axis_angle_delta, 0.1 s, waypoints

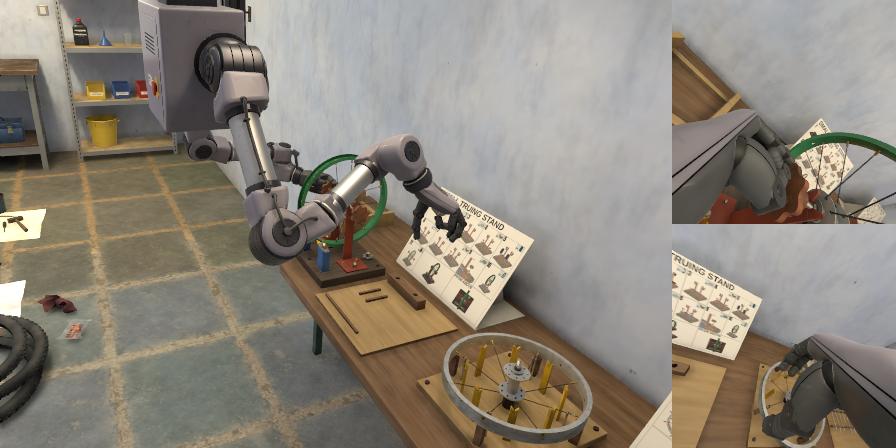R 441 -419 361, 0 0 -100, 93 -37 0, 64, tips 14 7 124, 24 86 125, 5 87 126, -11 40 66, -27 38 60. L 519 227 227, 19 -98 -5, -95 -20 25, 0, tips 21 -44 80, 21 -54 127, 5 -43 74, -11 -40 66, -27 -37 60. Base. Camera -267 -1247 871, 43 80 -42, 89 -45 6

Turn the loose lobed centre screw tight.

right position: 0.0 -0.1 0.0; rotation: 0.67 0.25 -0.70 0.5; gripper: 6.6; thumb: 0.0 0.0 0.0; index: 0.0 0.0 0.0; middle: 0.0 0.0 0.0; ring: 0.0 0.1 -0.1; little: 0.0 0.0 0.0
left position: -0.6 0.0 1.2; rotation: 0.22 0.20 -0.96 0.5; thumb: 0.0 -0.1 0.0; index: 0.0 0.3 -0.1; middle: 0.0 0.0 0.1; ring: 0.0 0.0 0.1; little: 0.0 0.0 0.0
base: 0.0 0.0 0.0
